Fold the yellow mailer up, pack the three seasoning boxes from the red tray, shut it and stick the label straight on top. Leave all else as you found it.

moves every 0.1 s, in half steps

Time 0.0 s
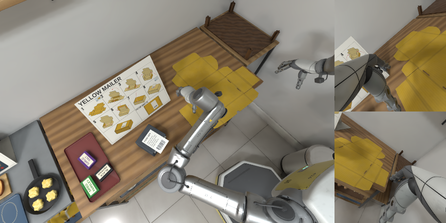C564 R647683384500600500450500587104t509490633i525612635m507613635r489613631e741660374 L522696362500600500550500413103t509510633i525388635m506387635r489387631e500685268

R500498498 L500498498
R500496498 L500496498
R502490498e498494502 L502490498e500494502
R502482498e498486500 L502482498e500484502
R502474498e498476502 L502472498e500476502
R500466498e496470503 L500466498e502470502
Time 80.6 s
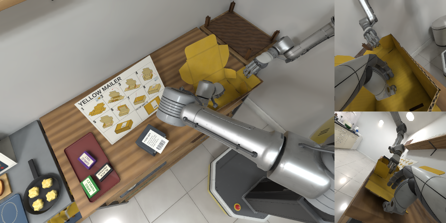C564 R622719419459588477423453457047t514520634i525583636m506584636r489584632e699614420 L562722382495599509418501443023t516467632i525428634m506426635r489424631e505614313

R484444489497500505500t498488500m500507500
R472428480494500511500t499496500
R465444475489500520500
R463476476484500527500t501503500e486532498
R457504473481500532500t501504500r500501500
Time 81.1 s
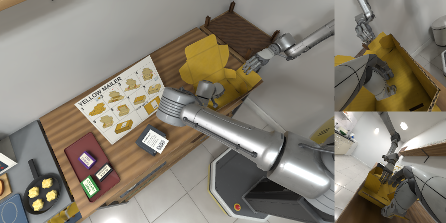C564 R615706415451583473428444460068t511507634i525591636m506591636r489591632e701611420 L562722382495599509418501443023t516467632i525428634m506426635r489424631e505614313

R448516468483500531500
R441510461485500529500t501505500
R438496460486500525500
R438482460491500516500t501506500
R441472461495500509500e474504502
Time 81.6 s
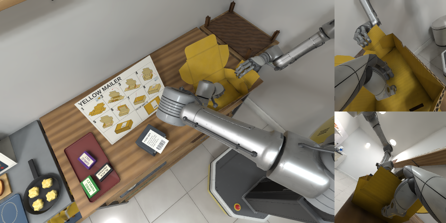C564 R600705406432563462445422469066t512509634i525591636m506591636r489592632e694625418 L562722382495599509418501443023t516467632i525428634m506426635r489424631e504614313

R477460484500502500500t501506500
R520450513505500493500
R552446532506500489500
R561450536506500489500m500499500r500499500 L495516493
R573470534509500490500t500499500i500496500m500496500r500496500 L493480493
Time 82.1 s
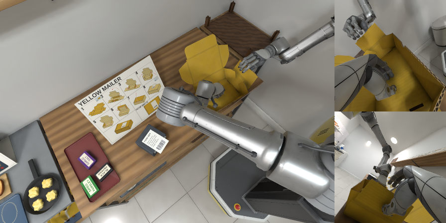C564 R605694409436568465440427467062t512513634i525591636m506591636r489592632e702612420 L562722382495599509418501443023t516467632i524428634m506426635r489424631e504614313

R586488530511500492500t500505500i499498500m500498500r500494500e546458494 L488434492
R593506531510498496500t501510499i499495499m500497499r500497500e535474492 L489398494t499504501i500498501m500499501
R593518533508498501500t501512499i499495499m500497499 L486390490
R576540530509500503500t500497500i500499500m500499500 L482418487504506497500
R555562523511500504500 L472454489507514493500
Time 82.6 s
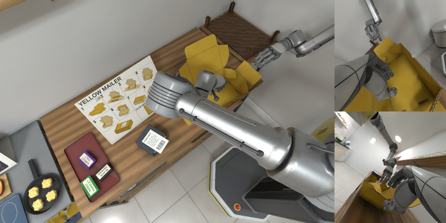C564 R627697418437572471439431461048t514522633i524585635m506586635r489587632e712607417 L559701380495599511417502444031t515473634i525425635m507425636r489424631e500594310

R526552510509500503500 L456480491512524488500
R507524503 L442488494516530485500
L428494496518532485500
L418496498518532485500
L407496500520532484500
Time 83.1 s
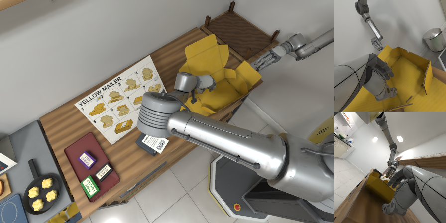C564 R631704420436572474440432459056t513515634i524586635m506587635r489587632e712612416 L544698380511597523407518468032t515473634i525425635m507425636r489424631e494600298

L399498503518532485500
L425500503512522490500
L468500501
hold
L502496498500500500500
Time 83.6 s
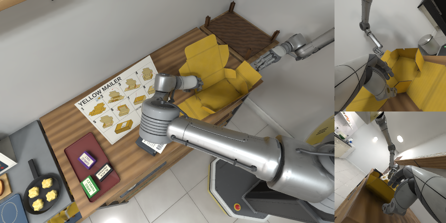C564 R631704420436573474439432459056t513515634i524586635m506587635r489587632e712612416 L530698381522593529405528485032t515473634i525425635m507425636r489424631e494606297

hold
hold
L500500498
hold
hold
L501496496
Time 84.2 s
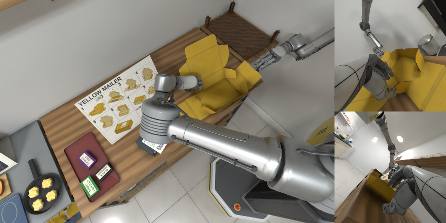C564 R631704420436573474439432459056t513515634i524586635m506587635r489587632e712612416 L530698381523593529405528485032t515473634i525425635m507425636r489424631e494606297

hold
hold
hold
L505520503t500497500i500502500m500503500r500503500
L508540511t501495500i500505500m500506500r500505500
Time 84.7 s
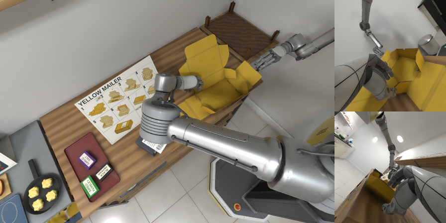C564 R631704420436573474439432459056t513515634i524586635m506587635r489587632e712612416 L530699381522593529405528485031t515473634i525426635m506426636r489425631e494607298

L510550512500502498500r500505500
L510546512t501496500i500505500m500506500r500505500
L507528505t500497500i500505500m500506500r500505500
L502508500t500497500i500505500m500506499r500505500
Lt501497500i500505500m500506499r500505500
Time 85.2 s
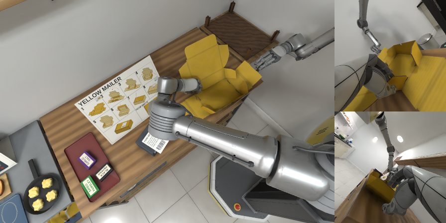C564 R631704420436573474439432459056t513515634i524586635m506587635r489587632e712612416 L532708384524593528405529486016t516467634i525433635m506435636r489433631e498615302

Lt501496500i500505500m500505500r500505500
Li500505500m500504500r500505500
Lt501496500i500505500m500505500r500505500
Lt501496500i500506500m500505500r500505500
L501500496500500502500t501496500i500505500r500505500
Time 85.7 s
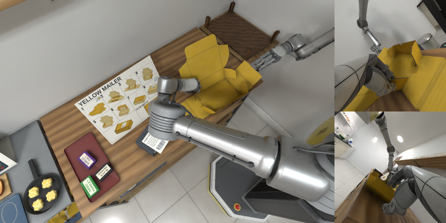C564 R631704420436573474439432459056t513515634i524586635m506587635r489587632e712612416 L532708384524593529405528486002t517461634i525442636m507443636r489442632e498615302

L508500488499500508500t500496499i500503499m500501499r500505500
L515504481496498515500t501484494i498508496m500505497r500505500
L520506476495496521500t503473488i497513493m499508495r500504498
L522510472495494521500t503470485i497515492m499509495r500505498
L522516474495492521500t503471486i497517492
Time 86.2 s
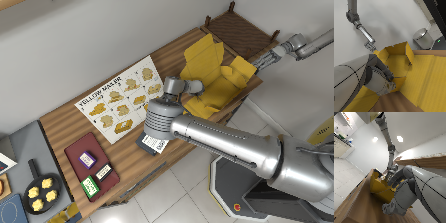C564 R631704420436572474440432459056t513515634i524586635m506587635r489587632e712612416 L535709380510596527403515483000t517458633i525444635m506445634r489447631e496609300

R499502496 L518520477495492519500t503471487m500508497r500503499
R497524496502500498500 L509522484496494513500t503471487r500504498
R493546495 L503526491497498505500t503471487
R471552485 L497522496t503472487
R449538472498500502500e464540500 Lt503471486i498517492
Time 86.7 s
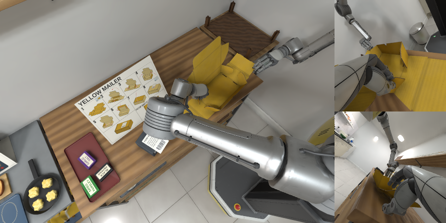C564 R629711418437573474439432458056t513515634i525586635m506587635r489587632e708619416 L538712377499597526402505479000t517458633i523444635m507445634r489447631e496607300

R439504464497500505500e468518505 Lt503471486
R439472462497500507500 Lt503471486
R436462460495498509500 Lt503470486i493514493r500504498
R434470459494498511500 Lt503470486
R428482458493498515500 Lt503470486
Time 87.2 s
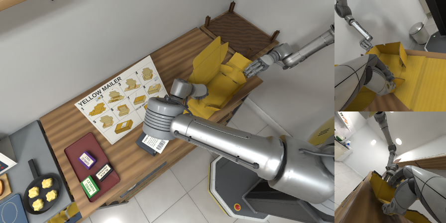C564 R612708409432567470444427460056t513515634i525586635m506587635r489587632e702621417 L538713377499597526402505479000t517459633i522445635m507446634r488447630e496607301

R427490456491498518500t500502500i500498500m500498500r500498500e457534499 Lt503471487i499517492r500502499
R431490455497500507500t500501500i501500500m500499500r500496500e462514504 Lt503471487
R438484458507502491500t501512499i500497500m500497499r500497500e481492507 Lt503471487i500519491m499505498
R454486469515502479500t502522497i500492499m500495499r500495500e494470511 Lt502471487m499504498
R475490482517502471500t502525496i500490498m500495499 Lt502471486
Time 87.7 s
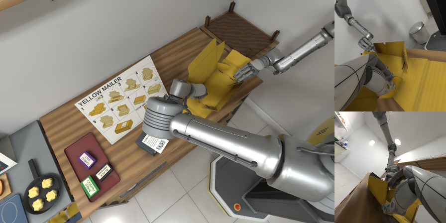C564 R597705400431566470445426461052t513515634i524581635m506585635r489584632e697622418 L537713378499597525403505478000t517459633i524443636m506449633r488449629e496607301

R486498490519504468500t500513498i500496499m500496500r500502500 Lt502471487i496517492
R490500491519504468500t498487502i501508501m500501501r500502500 Lt502471487i496514493m500507496r501504498
R490502491519504468500t496480503m500503501r500502500 Lt502471487
R492504491519504468500t497486502i500504501m500500501r500498500 Lt502471487i493512494
R493508493519504466500t499497500i500501500m500501500r500499500 Lt502471487i495514493
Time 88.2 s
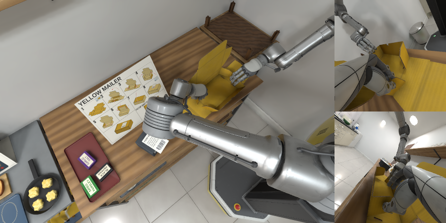C564 R594707398453587484426451453048t513518634i525582635m506583635r489584632e698614420 L537713377499597526402505478000t517459633i526445635m507446634r489447630e496607301

R493510493517502469500t500502500 Lt502472487i495515493
R495504495511502480500i500501500m500501500 Lt501472487
R500500498t500502500 Lt501472487i497516492
Lt501472487i501518491
Lt501472487
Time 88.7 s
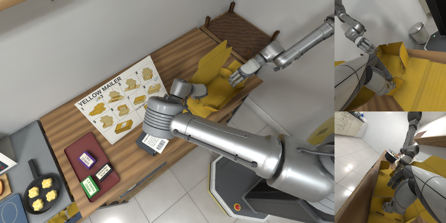C564 R594708398469595494418470451048t513519634i525583635m506583635r489582632e696613421 L537713377499597525402505479000t517458633i520445634m507445634r489447630e496607301

Lt501472488
Lt500472488i498515493
Lt500472487i498514493
R501498496 Lt500472487i498515493
Lt500472487
Lt500472487i496513494
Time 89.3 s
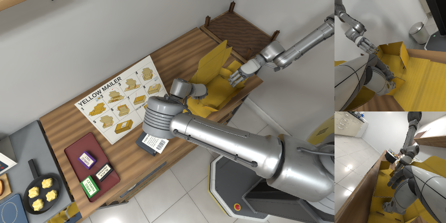C564 R594708397469595494418470451048t513519634i525583635m506583635r489582632e697613421 L537713378499597525402505479000t517458633i524444635m507445634r489446630e496607301

Lt500472488i497514494
Lt500472487i497515493
R505500507505496495500 Lt500473487
R517504526511490484500 Lt500473488
R518518531516486475500 Lt499473488i499517492
R512542520518484473500 Lt499473488r500505498
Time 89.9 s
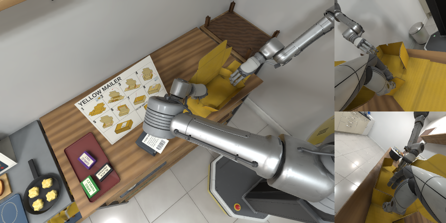C564 R597710402478598499419481445048t513519634i525583635m506583635r489583632e689605424 L537713378499597525402505479000t517458633i522444635m507445634r489446630e496607301

R509558503516488477500 Lt499473487i499516492
R510554490510494486500 Lt499473488i498515493
R514536485505498493500 Lt499473488
R510516488502498498500 Lt499473488
R508504486500500500500 L503506495t499473488
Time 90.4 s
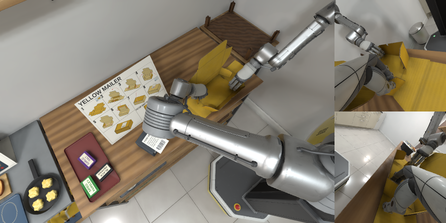C564 R600721401489599505421495439047t513519634i525583635m506583635r489583632e681608424 L537713378499597525402505479000t517458633i523444635m507445634r489447630e496607301

R511502480500506500500 L505506493498504498500t499473488
R516502473500510500500 L509506492498510498500t498473488
R519502468498510500500 L511506492500512500500t498473488r500505497
R519502468498510500500 L511506492500510500500t498473488
R517500471500510500500i501500501 L509506492500510498500t498473488
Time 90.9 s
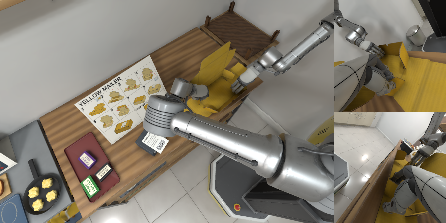C564 R602721396490599506418495444047t513519634i524583635m506583635r489583632e692616421 L539713376501597525401505485000t517458633i523444635m507445634r489447630e497607302

R512500478500508502500 L507506495t498473488r500504498
R506500487t500499501 Lt498473488
Lt498473488
R502502498t500499500 Lt497473488
Lt497473488
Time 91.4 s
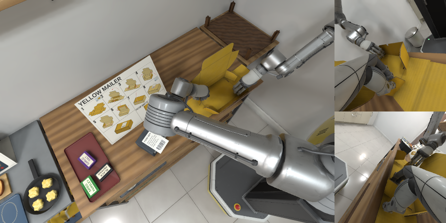C564 R604721393490599507415495447047t513519634i525582636m506583635r489583632e698620419 L540713376502597525401505488000t517458633i523444635m507445634r489447630e497607303

R498492514500500502500 Lt497473488
R491474542503498506500 Lt497473488
R477466569504498510500 Lt497473488m499507497
R461474580504498510500 Lt497473488
R453486567503498508500 Lt497473488
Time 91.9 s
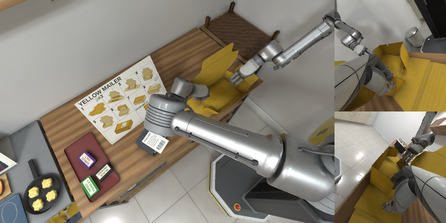C564 R600717405484598508416491446048t513519634i525583636m506583635r489583632e693611422 L540713376502597525401505488000t517458633i523444635m507446634r489447630e497607303

R452492539 Lt496473488
R452496504500500502500 Lt496473488
R448498479 Lt496473488
R443498465 Lt496473488
R443498461t500503500 Lt496473488
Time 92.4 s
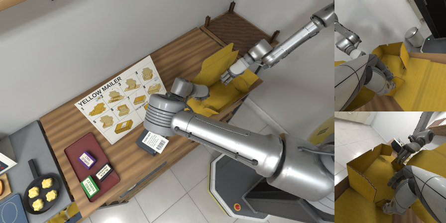C564 R586716407482598509416490446051t513516634i525583636m506583635r489583632e681612423 L540713376502597525401505488000t517458633i523444635m507446634r489447630e497607303

R456498469t501504500 Lt496473488
R476498480t501507500 L500506498500502500500t496474488
Rt501507500 Lt496474488
Rt501505500 Lt496474488
R504480499 Lt496474488
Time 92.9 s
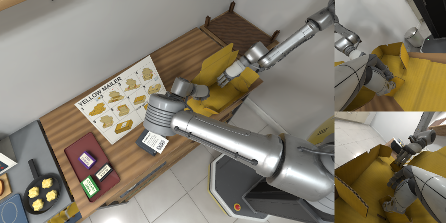C564 R580716403482598509416490446046t514520634i525583636m506583635r489583632e678616423 L540713376502597525401505489000t517458633i523444635m507446634r489448630e497607303

R506450499 Lt496474488
R512426500t500501499 Lt496474488
R523420502494498501500 Lt496474488
R539424505488494502500t500499500 Lt496474488
R557430511486492502500t500497500 Lt496474488
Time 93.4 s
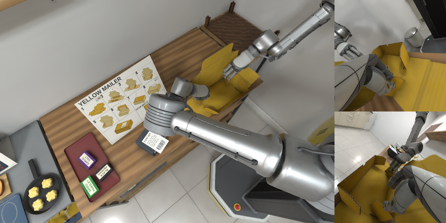C564 R587697404480598504418486444045t514521634i525583636m506583635r489583632e682598425 L540713376502597525401505489000t517458633i523444635m507446634r489448630e497607303

R555446511488494502500 Lt496474488
R532472507492498499500t500498500 Lt496474488
Lt496474488
Lt496474488
Lt495474488
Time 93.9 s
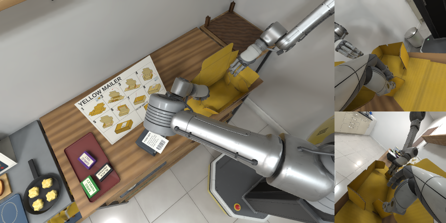C564 R592692405480598499419483444048t513519634i525583636m506583635r489583632e682584425 L540713376502597525401505489000t517458633i523444635m507446634r489448630e497607303

R518502509496500503500t499497500i500503499m500503500r500504500e490488500 Lt495474488
R548510532493498505500t499493500i500507499m500506500r500507500e496478499 Lt495474488
R570514551489498508500t499492500i500508500m500508500r500508500e512488498 Lt495474488
R577516556487498508500m500505500e536516498 Lt495474488
R579520558488498510500e552538497 Lt495474488
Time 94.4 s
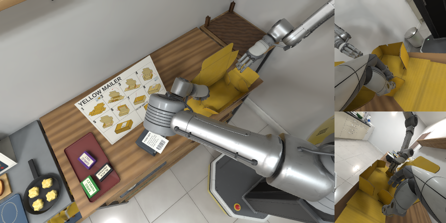C564 R606695415474596491421473444064t512511634i525591636m506591635r489591632e687583424 L540713376502597525401505489000t517458633i523444635m507446634r489448630e497607303

R583526559484498511500e552554495 Lt495474488e505508505
R574536552480500514500e542572495 Lt495474488e503510506
R555548539480500514500e529592493 Lt495474488
R535558525482500513500e515604491 Lt495474488
R520566513484500515500e502610487 Lt495474488
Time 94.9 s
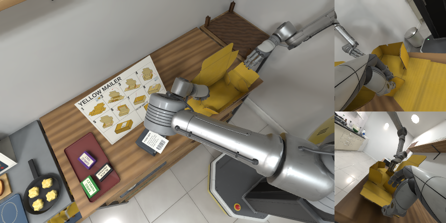C564 R620706426462589475426455450064t512511634i525591636m506591635r489591632e697601422 L540713376502597525401505489000t517458633i523444635m507446634r489448630e497606303

R507564503486500515500 Lt495474488
R493548493492500512500 Lt495474489
R479520483493500509500 Lt495474489
R471488474493502509500 Lt495474488
R464468470492502514500 Lt494474488
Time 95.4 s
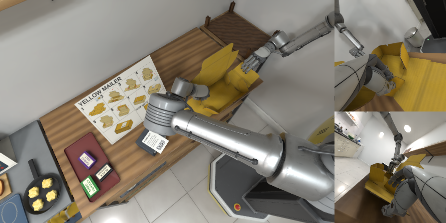C564 R616712422453582468432443454064t512511634i525591636m506591635r489591632e695617420 L540713376502597525401505489000t517458633i523444635m507446634r489448630e497606303

R460462466489500518500 Lt494474488
R453472463486500523500 Lt494474489
R446490458484500523500 Lt494474489
R444498457484500523500e464552490 Lt494474488
R446494457485500521500e464542490 Lt494474488
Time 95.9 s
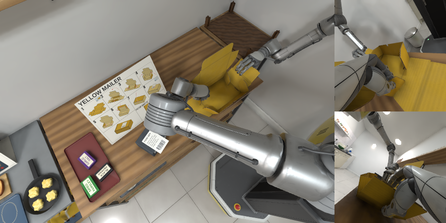C564 R603707413438567458445426463065t512510634i525591636m506591635r489591632e691624419 L540713376502597525401505489000t517458633i523444635m507446634r489448630e497607303

R446484458491500516500 Lt494474488
R448476458495500509500 Lt494474489
R460476466t500502501 Lt494474489
R479486481t500503501 Lt494474489
Rt501504501 Lt494474488
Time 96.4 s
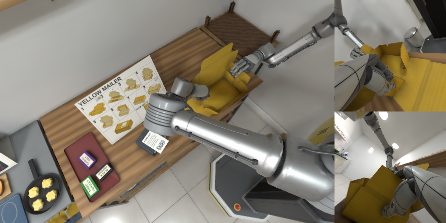C564 R593703405435562456449422465068t511507634i525591636m506591635r489591632e688626418 L540713376502597525401505489000t517458633i523444635m507446634r489448629e497606303

Rt500506500i499499500m500499500r500498500 Lt494474488
R512486508500500498500t501509500i499496500m500498500r500495500 Lt494474488
R532466523503500493500t501509500 Lt494474488
R548450534507500491500t500508500r500496500 Lt494474488
R558448541509500490500t500498500i501503500m500502500r500504500e539430512 Lt494474489r500502499
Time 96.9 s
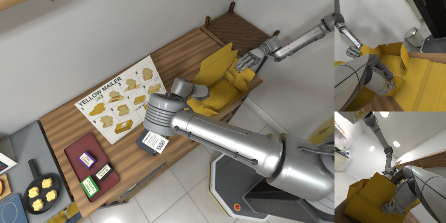C564 R600696411438567458445425463057t513515634i524588636m506589635r489586632e693618420 L540713376502597525401505489000t517458633i523444635m507446634r489448629e497606303

R568462539509500490500t500499500i501500500m500499500r500500499 Lt495474489
R582482539511500492500t500504499i500497499r500496500 Lt495474489
R588502538510500496500t501510499i499493500m500496500r500499500 Lt495474488
R589516544508500501500t501510499i499493500m500496500 Lt495474488
R576534542509498503500t499497500i500502500m500499500e511520492 Lt495474488
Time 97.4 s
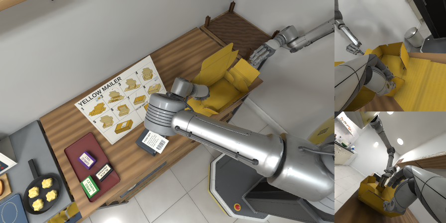C564 R622695422440572465442431457046t514522634i524582635m506586635r489587632e705609419 L540713376502597525401505489000t517458633i523444635m507446634r489448629e497607303

R558556533511498504500e495542493 Lt495474489
R533556517509500503500e487544494 Lt495474489
R513532504 Lt495474489
R502506500502500500500 Lt495474488
Lt495474488
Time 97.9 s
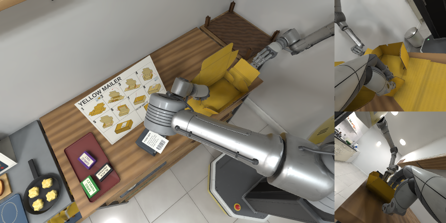C564 R628704426439572468444432453056t513515634i525587635m506587635r489587632e705616418 L540713376502597525401505489000t517458633i523444635m507446634r489448629e497606303

R498498498 Lt495474488
Lt495474489
R497512496 Lt495474489
R495536495502500498500 Lt495474489
R483550485 Lt495474488
R462544470500500500500 Lt495474488
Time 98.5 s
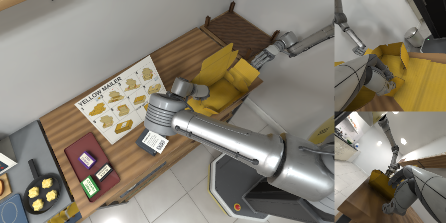C564 R627710425440573468443433453056t513515634i525587635m506587635r489587632e702621417 L540713376502597525401505489000t517458633i523444635m507446634r489448629e497606303

R448520458499500504500 Lt495474488
R440486456497500507500e479502506 Lt495474489
R440466456495500509500 Lt495474489
R439466454493500509500 Lt495474489
R437476450492498512500 Lt495474488
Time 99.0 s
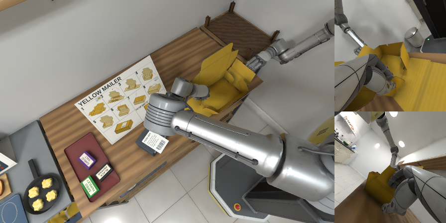C564 R613709415436569466447428455056t513515634i525587635m506586635r489587632e698623418 L540713376502597525401505489000t517458633i523444635m507446634r489448629e497607303

R434488448489498516500 Lt495474488
R435492450t501504500i500497500m500496500r500496500 Lt495474488
R439488454500500500500i500499500m500499500e476500502 Lt495474489
R453484463510502486500t501509499i500497500m500497499r500498500e484470513 Lt495474489
R469490475516504477500t500500501i500501501m500499500 Lt495474488
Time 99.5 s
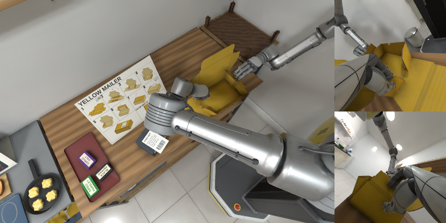C564 R596705403434565463450425457047t514520634i525582635m506584635r489584632e692624418 L540713376502597525401505489000t517458633i523444635m507446634r489448629e497606303

R483498485520504472500t499497500i500503501m500501500r500501500 Lt495474488
R488500490521504470500i501505501m500501500 Lt495474488
R488504490521504470500t500499500i501503500m501500500r500499500 Lt495474488
R488508490521504470500m500499500r500499500 Lt495474488
R492510491516502477500 Lt495474488
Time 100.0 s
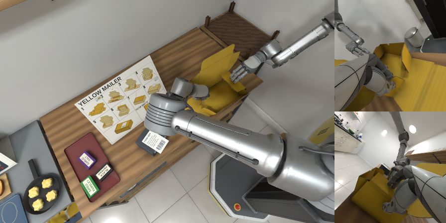C564 R594706401450583477433446449051t513518634i525584635m507584635r489584632e693614421 L540713376502597525401505489000t517458633i523444635m507446634r489448629e497607303

Lt495474488
R497510496i500500501 Lt495474488
R497510496504500497500 Lt495474488
Ri500499501 Lt495474488
Lt495474488
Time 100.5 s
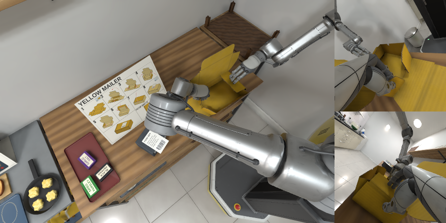C564 R594706401456588481430453447051t513518634i525585635m506584635r489584632e693612422 L540713376502597525401505489000t517458633i523444635m507446634r489448629e497607303

Lt495474488
Ri501498501 Lt495474488
Lt495474488
R497512496 Lt495474488
Lt495474488
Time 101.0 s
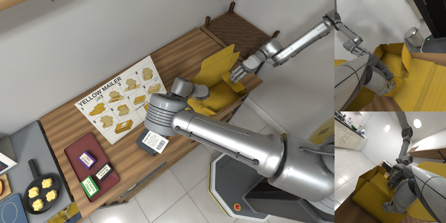C564 R594705401455587481430453447050t513518634i525584636m506584635r489584632e693612422 L540713376502597525401505489000t517458633i523444635m507446634r489448629e497607303

Ri500498500 Lt495474488
Lt495474488i498516492
Lt495474488r500501500
Ri500497500 Lt496481493i499512495m499505498
Lt499495498i501504499m500502499r500501500
Lt500501500i501500500m501500500r500500499
Ri501497501 Lm500499500r500499500
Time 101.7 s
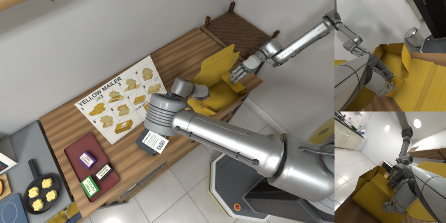C564 R594705401455587481430452447050t513518634i525584635m506584635r489584632e692612422 L540714376502597525401505489000t517460633i523443635m507445634r489448629e497607303

Lt500500499i500499500m500499500r500498500
Lt500500499i500499500m500498500r500498500
Ri500496500 Lt500502500i499496500m500496500r500496500
Lt499506501i500491500m500491500r500491501
Lt499507501i501493500m500491500r500490501
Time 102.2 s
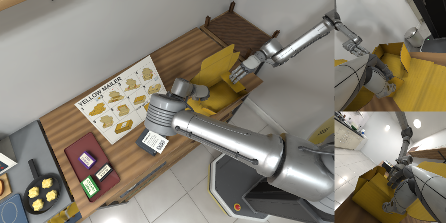C564 R593705401455587481430452447050t513518634i525584636m506584635r489584632e693612422 L540714376502597525401505489011t516464633i523436635m507438634r489440630e497607303

Lt499505501m500494501r500491501
L500492498t500501501i501499500r500495501
L500462498
L497432492t500501500i501497500m499497500r500496501
Ri500496499 L491418473t499505500i501494500m499493500r500493500
